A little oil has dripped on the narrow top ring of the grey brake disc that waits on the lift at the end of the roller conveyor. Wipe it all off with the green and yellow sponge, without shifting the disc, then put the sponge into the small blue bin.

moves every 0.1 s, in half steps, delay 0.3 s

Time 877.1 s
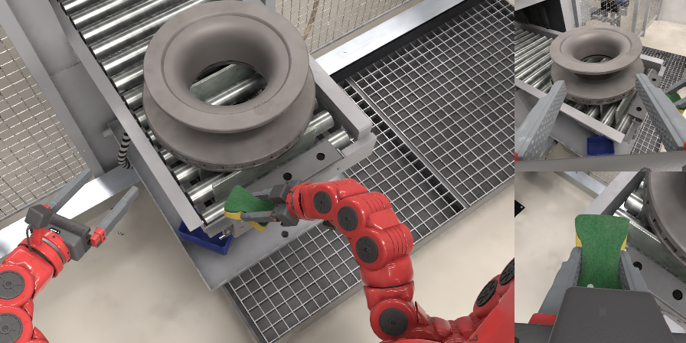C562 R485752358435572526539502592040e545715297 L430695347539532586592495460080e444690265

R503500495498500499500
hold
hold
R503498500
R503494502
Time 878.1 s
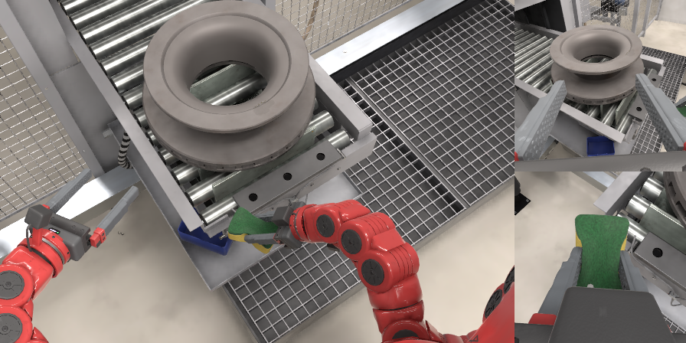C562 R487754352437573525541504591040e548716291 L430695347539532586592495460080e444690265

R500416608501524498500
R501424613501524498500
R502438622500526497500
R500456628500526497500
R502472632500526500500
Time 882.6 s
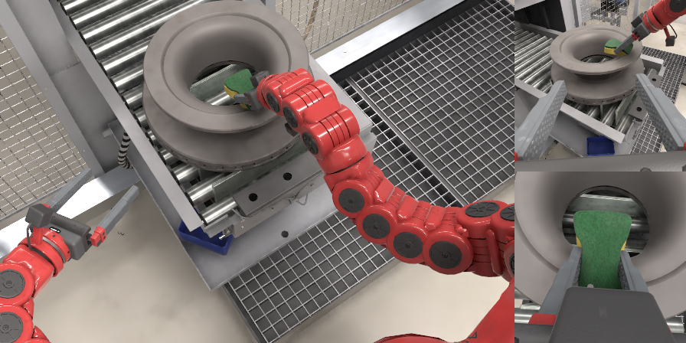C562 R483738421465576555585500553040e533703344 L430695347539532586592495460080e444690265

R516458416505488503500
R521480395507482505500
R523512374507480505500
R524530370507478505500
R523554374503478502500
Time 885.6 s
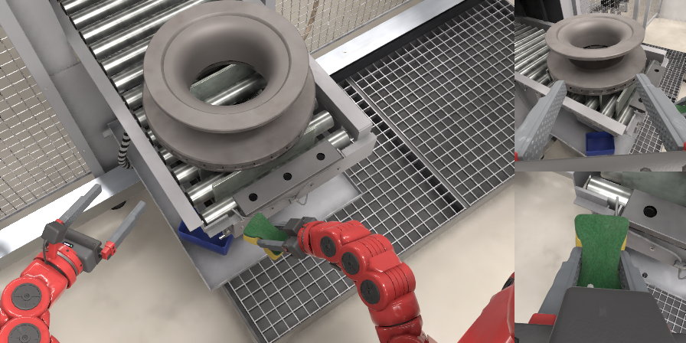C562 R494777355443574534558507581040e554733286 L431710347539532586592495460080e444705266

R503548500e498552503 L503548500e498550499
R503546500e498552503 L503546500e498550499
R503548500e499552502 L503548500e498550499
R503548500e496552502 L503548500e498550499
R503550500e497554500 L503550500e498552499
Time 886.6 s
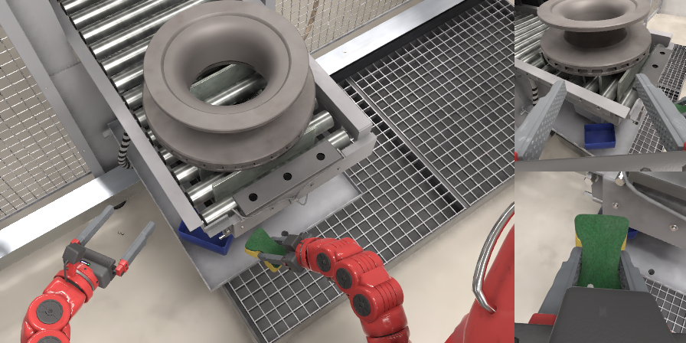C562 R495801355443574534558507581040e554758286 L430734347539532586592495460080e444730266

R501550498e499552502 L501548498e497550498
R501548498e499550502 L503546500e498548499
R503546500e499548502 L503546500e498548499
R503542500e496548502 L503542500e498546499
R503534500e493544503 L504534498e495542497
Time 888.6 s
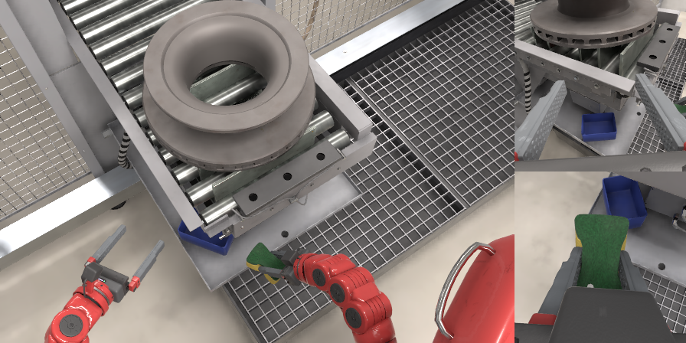C562 R495825355443574534558507581040e553784286 L430759347539532586592495460080e443755266

R500552500e499554502 L503554500e500554500
R502548501e499552502 L503550500e500552500
R500550500e499552502 L503550500e499552502
R503546500e499550502 L503546500e497548500
R503548500e499550502 L503546500e498550499
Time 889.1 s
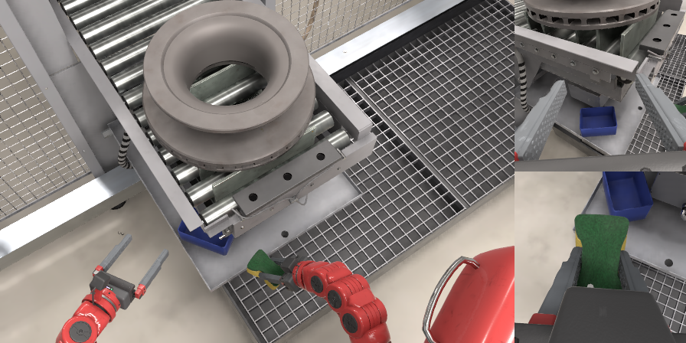C562 R494837355443574534558507581040e554794286 L431770347539532586592495460080e444765266

R503546500e497550500 L503546500e498548499
R501552498e499554502 L503550500e498552499
R501550498e499552502 L503548500e498552499
R503550500e499552502 L503550500e500552500
R503548500e499550502 L503548500e498550499
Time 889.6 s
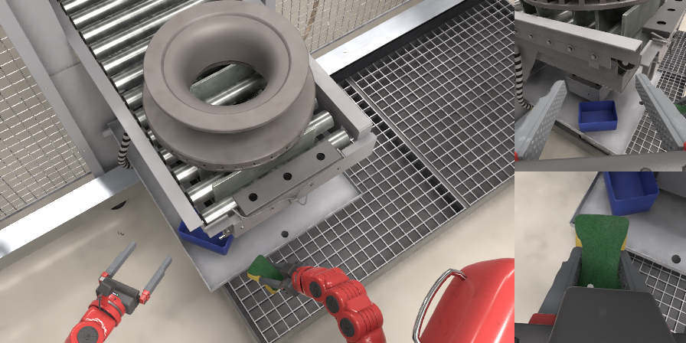C562 R495849355442574534558507581040e553807286 L431782347539532586592495460080e444778266

R502548501e499552502 L503548500e498550499
R500548500e499552502 L503548500e498552499
R502548501e499552502 L503548500e497552500
R503550500e499552502 L503550500e497552500
R503550500e499552502 L503548500e498550499
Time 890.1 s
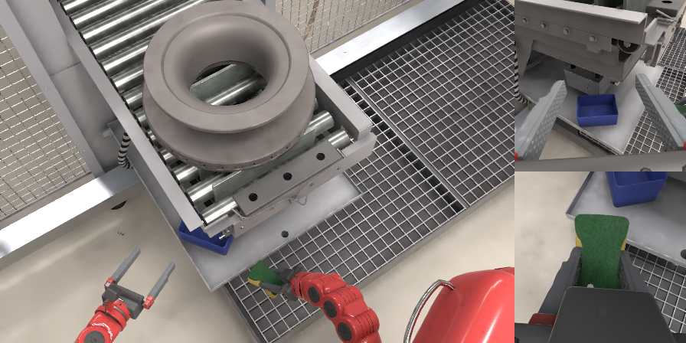C562 R495859355442574534558507581040e554815286 L431792347539532586592495460080e444787266

R501550498e499552502 L503548500e498550499
R501548498e499550502 L503548500e498550499
R501546498e499548502 L501546498e498548499
R503540500e497546500 L503540500e497544498
R502528501e496540502 L503528500e495536497
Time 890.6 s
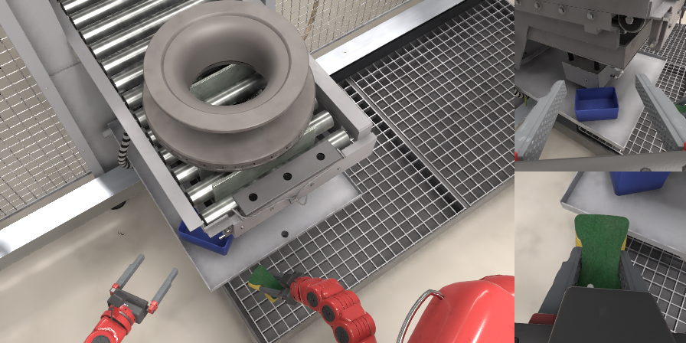C562 R495871355443574534558507581040e554828286 L431804347539532586592495460080e444800266

R502516501 L503516500e497522498
Le496510499
R501502498
hold
hold
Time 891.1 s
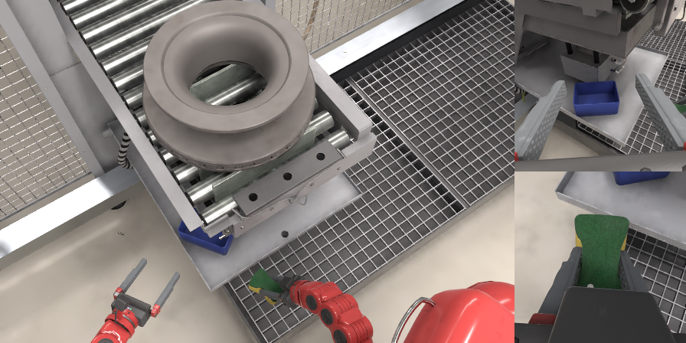C562 R495877355442574534558507581040e553835287 L431810347539532586592495460080e444806266

hold
R499498502
R484494516502500501500
R466490535504498501500
R445484557506498502500
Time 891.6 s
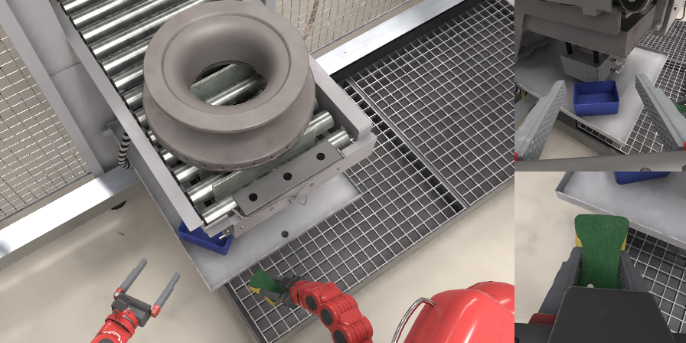C562 R495877355442574534558507581040e553836287 L431810347539532586592495460080e444806266

R432482572509496501500
R421478581509496504500
R420476585509496504500
R422478587509496504500
R424480583508494503500
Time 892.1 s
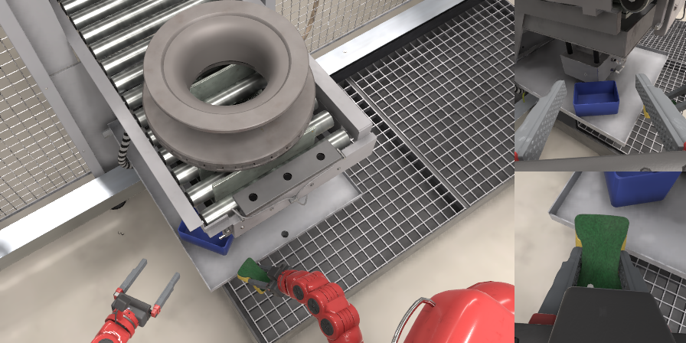C562 R483875366442573537557504582040e545835298 L431810347539532586592495460080e444807266

R436488573508494503500
R451490559
R472492536
R487492518
R497496505500498503500
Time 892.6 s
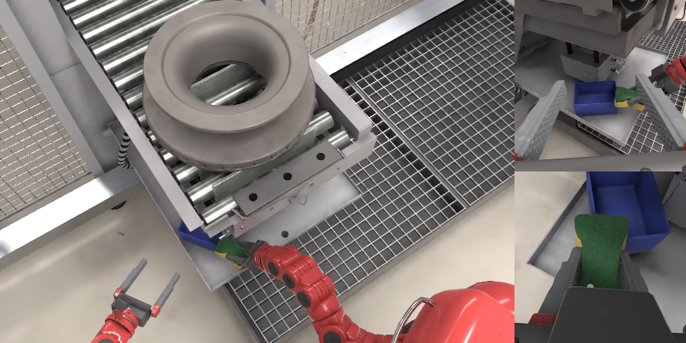C562 R468872381440570539554500584040e538834313 L431811347539532586592495460080e444807266

R500498500
hold
hold
R485498518502498501500
R467498540505496503500
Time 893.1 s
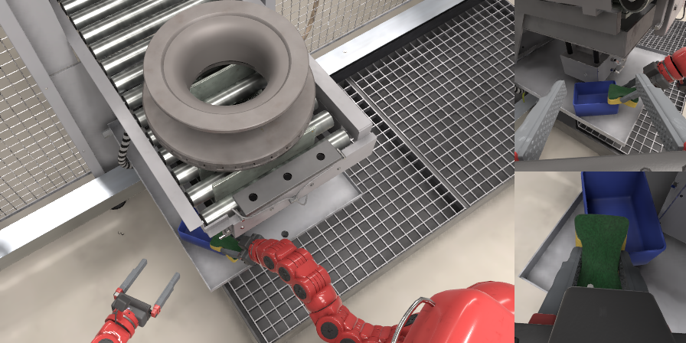C562 R466872385439569539553500585040e537834319 L431811347539532586592495460080e444807266

R448496563507496505500
R442496574508494506500 L502498501
R446502572507492505500
R458516559504490501500
R478536541501488496500
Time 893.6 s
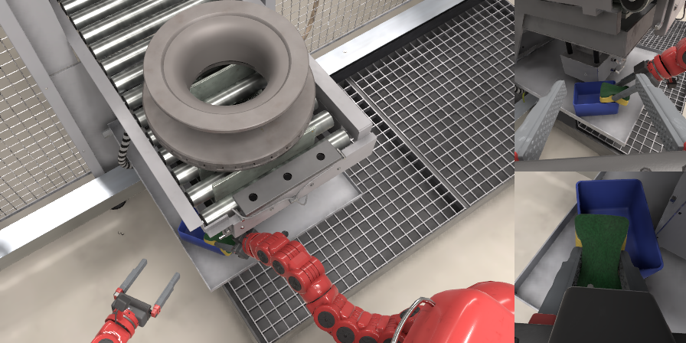C562 R458872393437567540552498586040e535833330 L431811347539532586592495460080e444807266

R493548524497486493500
R504558512496484492500
R507558507496484492500
R509558509499484492500e513476568
R510554507500486490500e508466565
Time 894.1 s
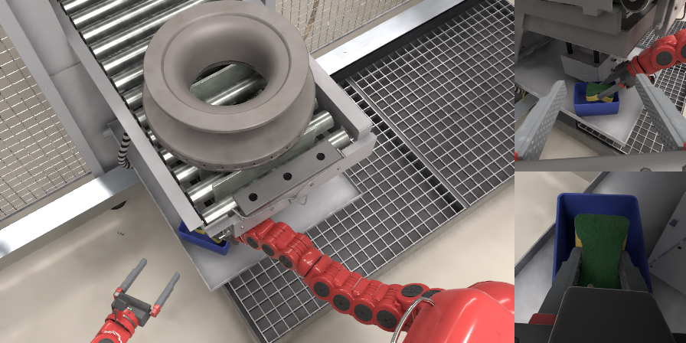C562 R452880402436569534544496590040e535830347 L431811347539532586592495460080e444807266

R511536505
hold
hold
R503498500
hold
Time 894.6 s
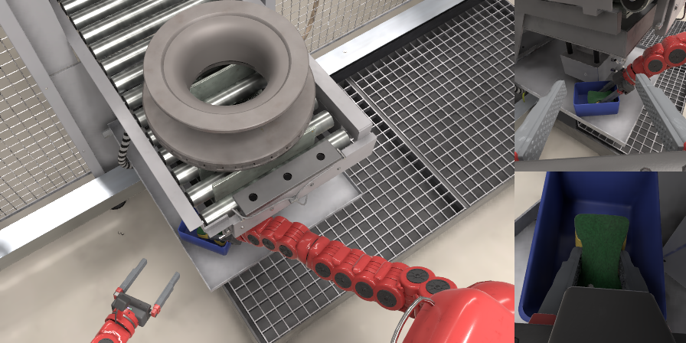C562 R453890403437572529536494593040e536826357 L431811347539532586592495460080e444807266

R500498500500500500529
hold
hold
R503496500
hold
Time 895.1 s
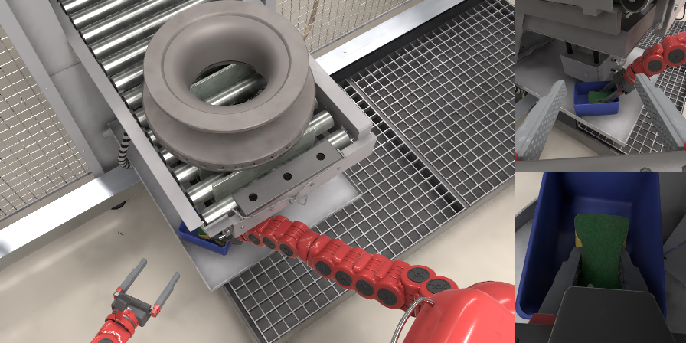C562 R453891403437572529536494593047e537826358 L431811347539532586592495460080e444807266

hold
R503492500
R505472496502498501500
R513446492504498505500
R520418485505500511500
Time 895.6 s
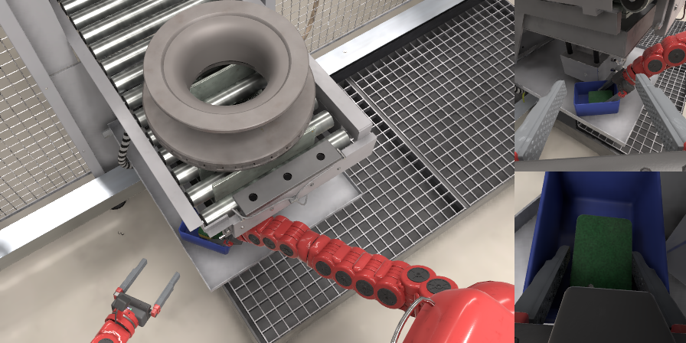C562 R453891403437572529536494593069e537826358 L431811347539532586592495460080e444807266

R530402482504504515500
R549408476502506514500
R568428470500506510500
R581446465498506506500e502490401 Le499500502
R587454464497506500500
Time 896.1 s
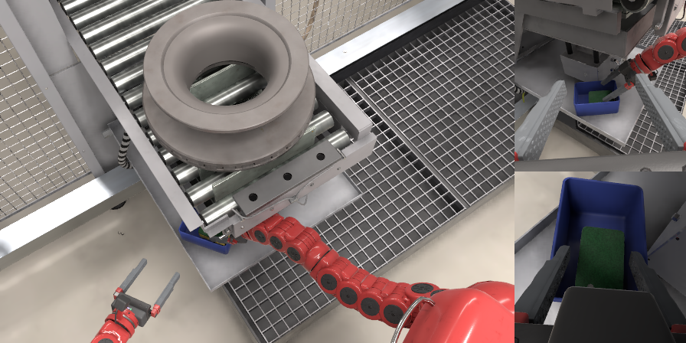C562 R458875400433567531537495593069e539829343 L431811347539532586592495460080e443807266

R586460465497504498500e503486433
R576464468495502497500e507498456
R555468478e507504476
R529480486
hold
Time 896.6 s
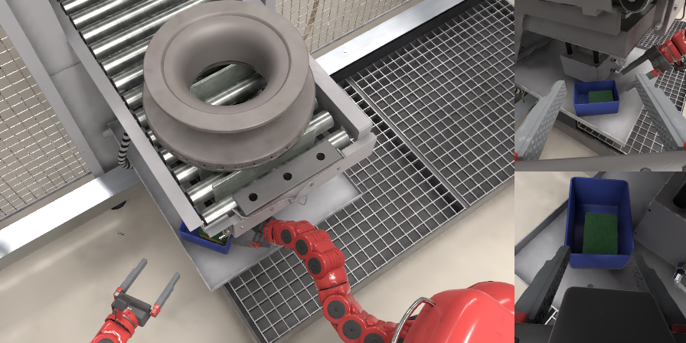C562 R476865393432566532540497591069e540827325 L431811347539532586592495460080e443807266

hold
R500498497
hold
hold
hold
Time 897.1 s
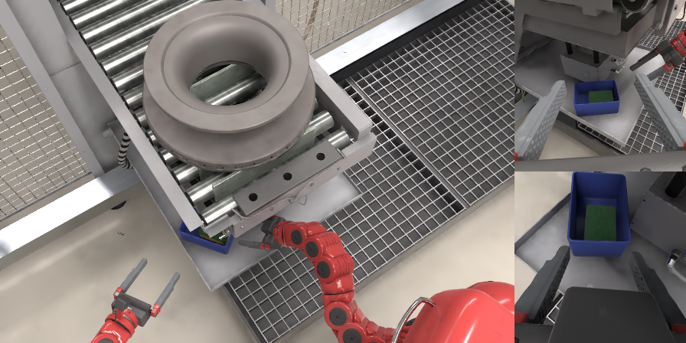C562 R480863391433567531540498591069e541828324 L431811347539532586592495460080e443807266

hold
hold
hold
hold
hold
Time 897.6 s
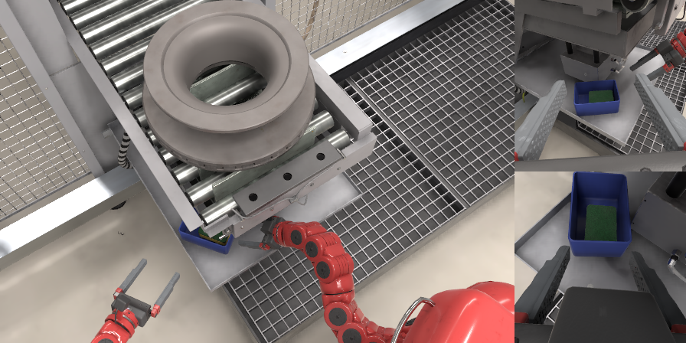C562 R480863391433567531540498591069e540828324 L431811347539532586592495460080e443807266

hold
hold
hold
hold
hold
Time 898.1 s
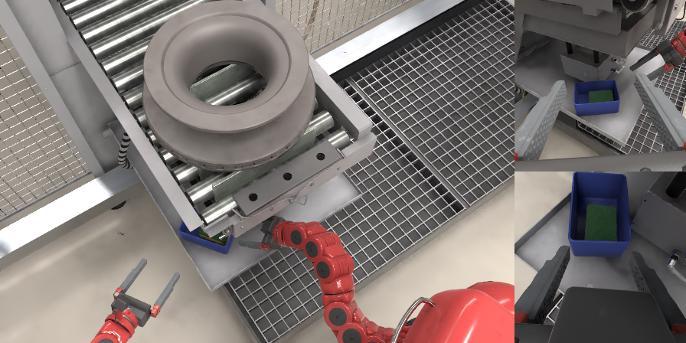C562 R480863391433567531540498591069e540828324 L431811347539532586592495460080e443807266

hold
hold
hold
hold
hold
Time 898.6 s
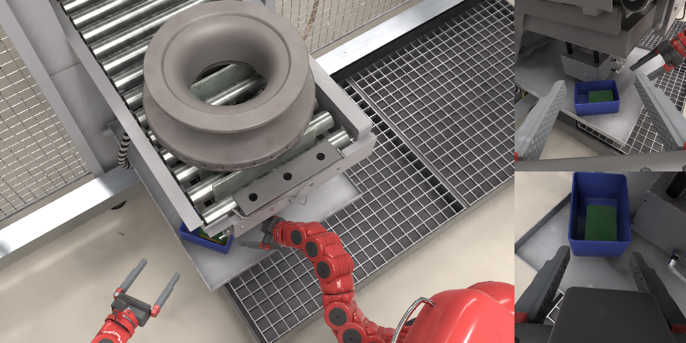C562 R480863391433567531540498591069e540828324 L431811347539532586592495460080e443807266

done
